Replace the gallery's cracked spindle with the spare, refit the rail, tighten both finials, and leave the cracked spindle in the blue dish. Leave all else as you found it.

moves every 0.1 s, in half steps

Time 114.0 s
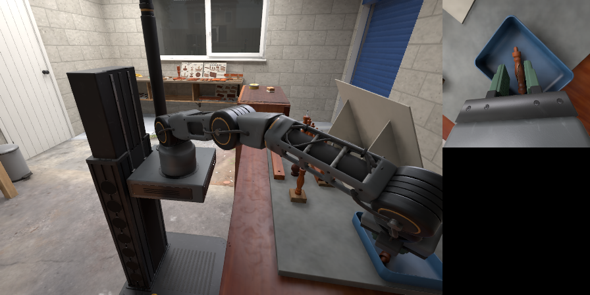C526 R587586323544582537565500424030e509542368

R451424510501504499500
R441420515503508497500
R436424521504514496500
R435432528504516496500
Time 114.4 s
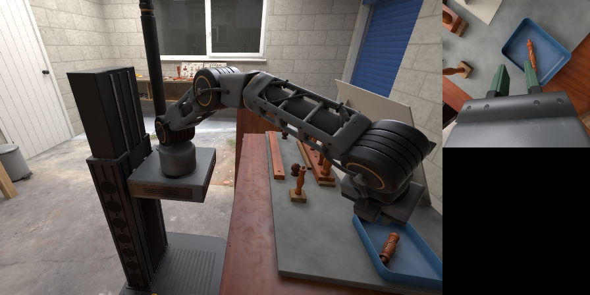C526 R574570326549580536559500419030e498519374

R437442538504518493500
R442458550504520493500
R446472564505522491500
R450486576505524491500
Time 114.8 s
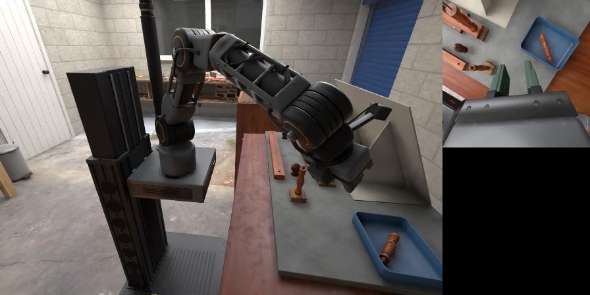C526 R561560337559575529546499411030e484500389

R452496583505524491500
R454502585505524491500
R456510579505524491508
R465526563505524491500
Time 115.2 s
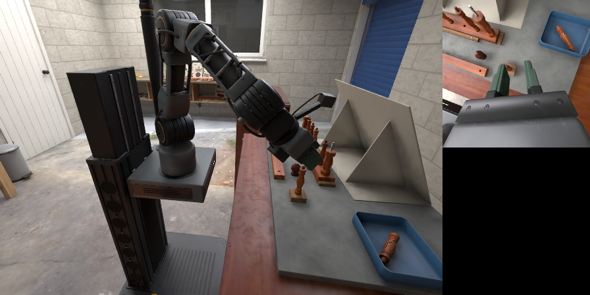C526 R551560356569570519528499404030e471490408

R476542545505522491513
R487546523503516494500
R495542509501510496504
R499530501501506499500
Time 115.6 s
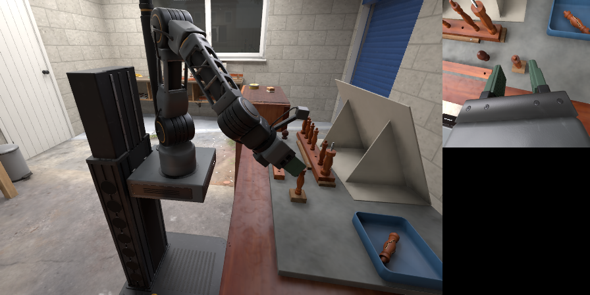C526 R547569362575565511515500401045e468489412

R500516500
R501506501500500500500
R500502500
hold
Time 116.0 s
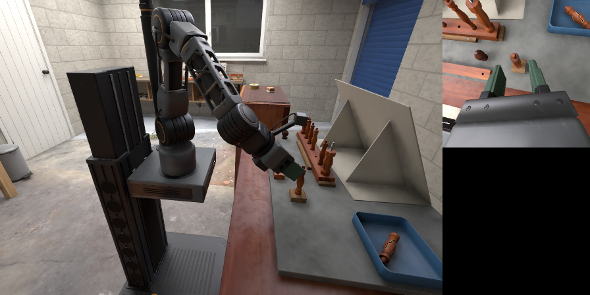C526 R547571362575565510513500401045e468489411

hold
hold
R514510502500500500495
R526522504500500500488
R533530505
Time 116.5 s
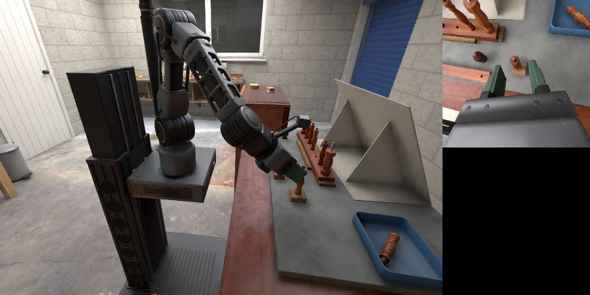C526 R550574362575565510513500401044e470490409

R534530507501500499485
R530526505
R524520503
R514512502
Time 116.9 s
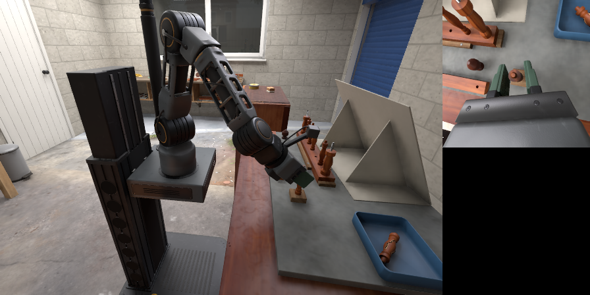C526 R556579363575565511513501401029e476492405

R507506501
hold
hold
R500500500500500500471
hold
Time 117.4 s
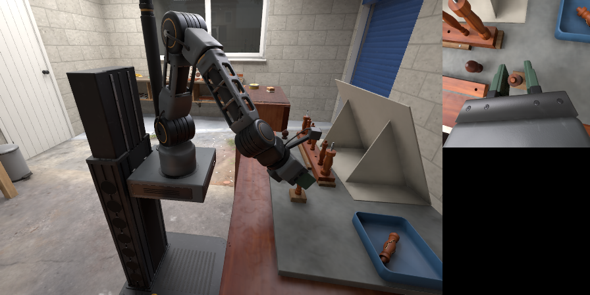C526 R558580364576565510513500401029e477492404

hold
hold
hold
hold
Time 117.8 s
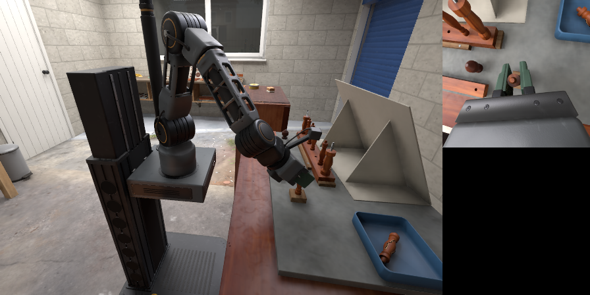C526 R558580364576565510513500401016e477492404

hold
hold
R500476500
R500452503
R504444517
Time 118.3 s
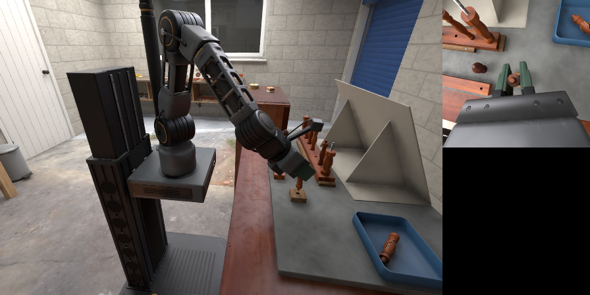C526 R558574364576565510513500401016e474491407

R510450533500502500500
R520468561
R528486586
R531496600500502500500
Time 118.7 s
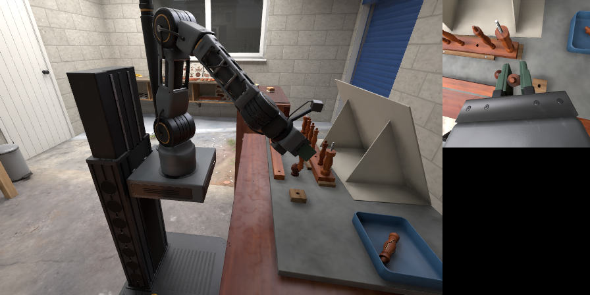C526 R563568379575565509512500401016e469489415

R531498603
R531498603501502499500
R532500599501502499500
R543504587501502499500
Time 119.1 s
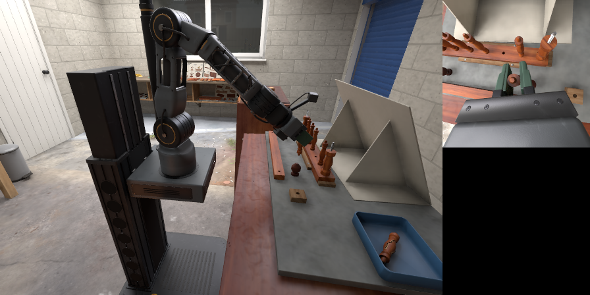C526 R570568402576565508510500400016e466488421

R556506572500502500500
R575510548500502500500
R584514529
R570518514501502499500
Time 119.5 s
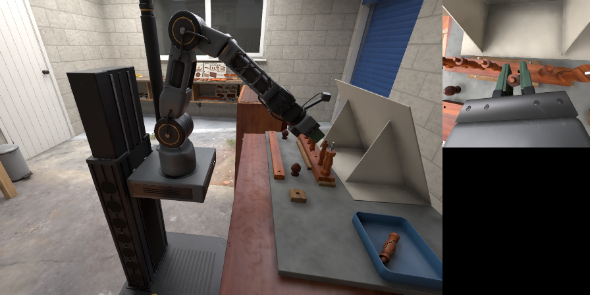C526 R586571411576565506508500400016e478490420

R546520506
R521514500
R508510497
R500506497
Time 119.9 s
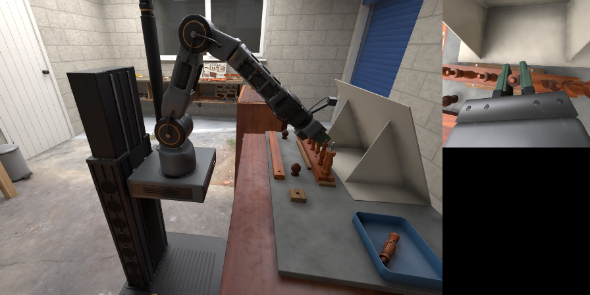C526 R590574412576564506508500400016e485492419

hold
R500500500
hold
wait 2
R500504500
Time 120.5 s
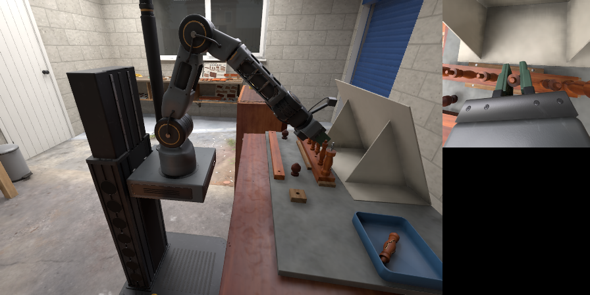C526 R590574412576564506508500400016e485492419

R500508500
R500510500
R500510500
R500510500
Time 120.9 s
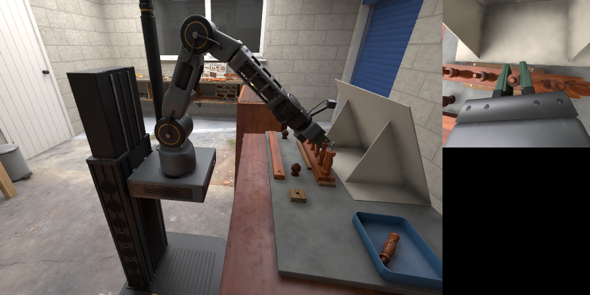C526 R590576412576564506508500400016e486492419

R500510500
R500508500
R501508499
R500508500
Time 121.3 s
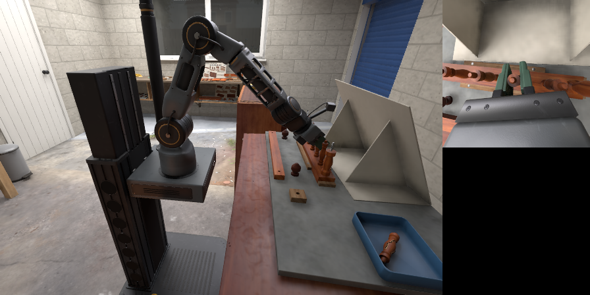C526 R590578412576564506508500400016e487493419

R500508500
R500506500
hold
hold
R500500500500500500500
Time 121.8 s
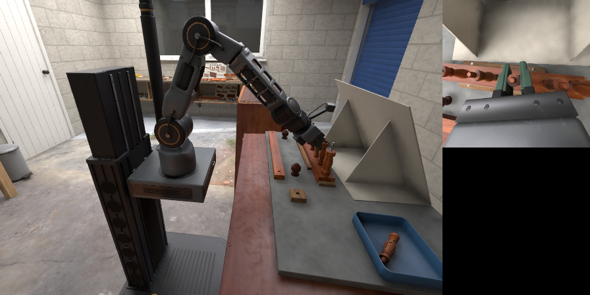C526 R590578412577564506508500400016e487493419

hold
hold
hold
R500500500500500500518
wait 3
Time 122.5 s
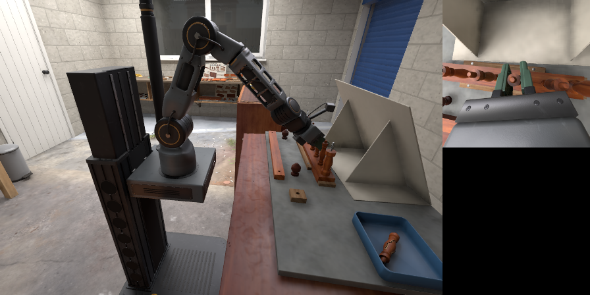C526 R590578412577564506508500400022e487493419

hold
hold
hold
hold
R486490498
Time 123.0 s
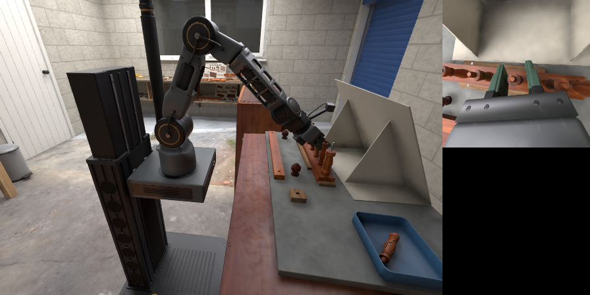C526 R590578412577564506508500400034e487493419

R469480499500500503500
R463476502499494504500
R468478506496490507500
R469480507496488510500
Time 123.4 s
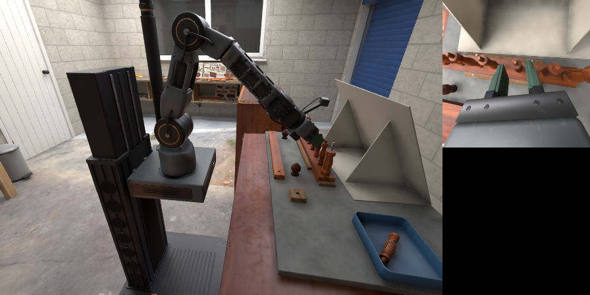C526 R583574412574566508512499401034e479490420

R471480509496486510500
R470488516494476516500
R470494524491468522500
R472496526490464526503
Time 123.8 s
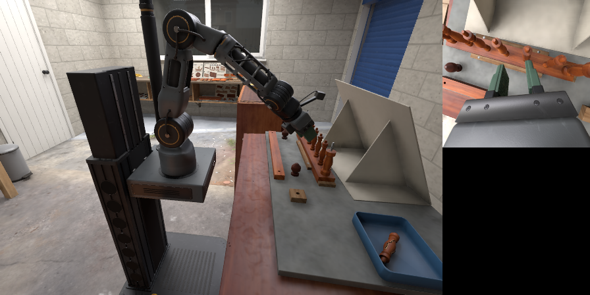C526 R576571416564575517529497404034e474489421

R466498532485454532500
R457500536478442537510
R450504538472436537500
R451510537468432533510
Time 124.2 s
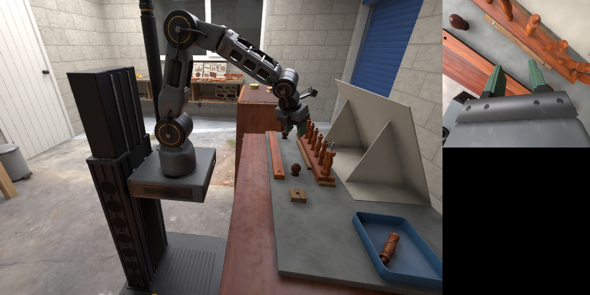C526 R567570423533591524566496425044e474489421

R452514532466430529500
R453516528465430525506
R460514523469440520500
R470510519474454517500
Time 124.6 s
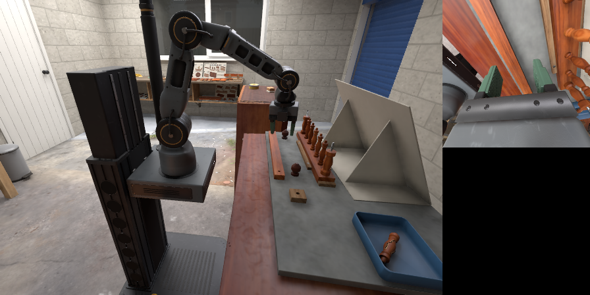C526 R557573429507599508594496467058e477490424

R481508512482468511500
R489504506492482506500
R495502503497492503500
R499500501499498501500
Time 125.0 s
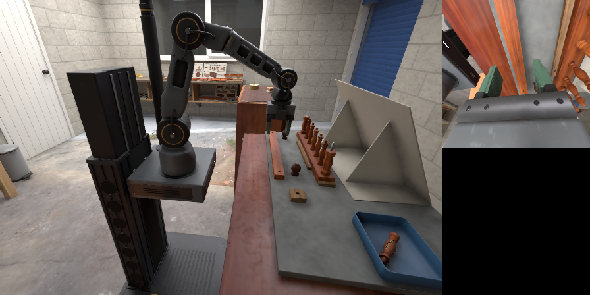C526 R554574431500600500599500484058e477490425

R500500500
R500500500500500500500
hold
hold
R500520500500500500496
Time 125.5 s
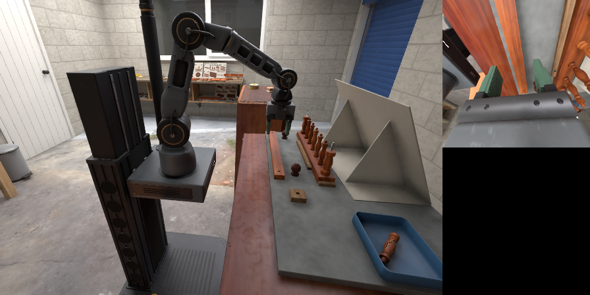C526 R554574431500600500599500484058e477490425

R500544500500500500488
R500564500
R499572499
R499560499
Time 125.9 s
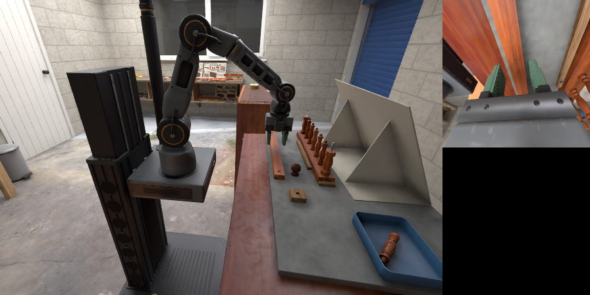C526 R554587431500600499599500484046e483491425

R500544500
R500526500
R500514500
R500506500
